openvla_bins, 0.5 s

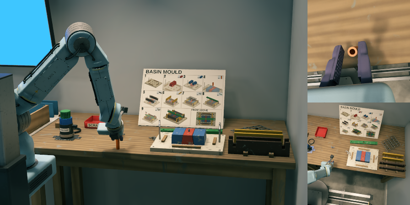R -143 150 1855, 14 58 81, 98 2 -18, 25. Base. Camera 631, -2 -97 -24

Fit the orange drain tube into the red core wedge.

127 136 131 128 128 128 89 128 128 128
